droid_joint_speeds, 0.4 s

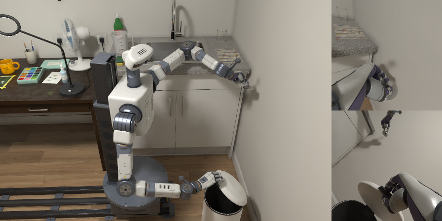R joints -1 20 -15 89 112 -28 -100, 543 -116 508, 59 46 -66, 45 50 74, 13, tips 17 40 119, 21 64 123, 4 72 124, -12 74 122, -28 76 109. L joints 120 52 -113 104 -128 83 -23, 666 341 909, 76 -13 -64, -9 -99 9, 5, tips 15 -34 124, 15 -63 125, 6 -45 63, -10 -43 56, -22 -42 50. Torso joints 438. Base. Camera 501 -1208 1766, -18 79 -58, 98 22 -1

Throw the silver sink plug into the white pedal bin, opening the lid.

[0.85, 0.35, -0.77, -0.06, -0.69, 0.38, 1.42, 0.48, -0.007, -0.089, 0.018, 0.000, 0.028, 0.006, 0.000, 0.003, 0.001, 0.000, 0.000, 0.000, 0.000, 0.003, 0.000, 0.00, 0.00, 0.00, 0.00, 0.00, 0.00, 0.00, 1.00, 0.000, 0.000, 0.000, 0.000, 0.000, 0.000, 0.000, 0.000, 0.000, 0.000, 0.000, 0.000, 0.000, 0.000, 0.000, -0.002, 0.000, 0.000, 0.000]
